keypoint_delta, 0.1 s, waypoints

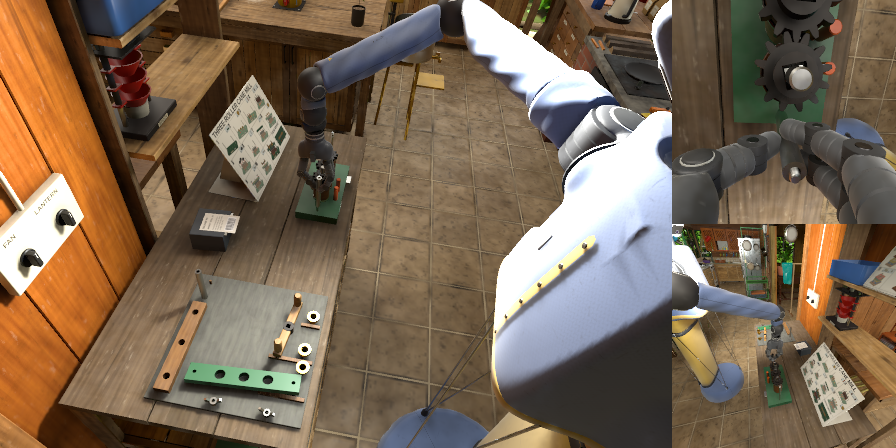R 7 960 1084, 9 99 -7, 98 -10 -16, 0, tips 0 -13 176, 15 5 176, -15 13 178. Base. Camera 1116, 5 73 69, 100 -7 0

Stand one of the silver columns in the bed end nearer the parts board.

R502523500499500502499500502t500510495i500496498m500490496 B500500500
